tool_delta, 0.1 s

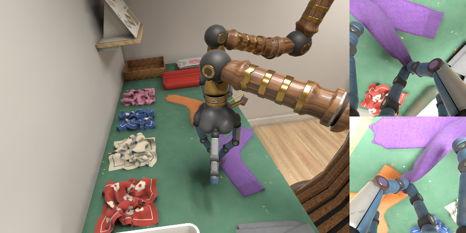R 126 493 861, 0 100 1, -100 0 -7, 0, tips 0 -11 177, 116 0 177, 1 6 180, -116 0 177. L 83 493 562, 0 100 0, 98 -1 -21, 0, tips 0 12 177, 115 0 177, 1 -5 180, -116 0 177. Base. Camera 644, -5 52 85, 99 10 0

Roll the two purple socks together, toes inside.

R500500508500501499501t500527481i500500500m499458463r500500500 L500500508501500502500t500475482i500500500m498543463r500500500 B500500500
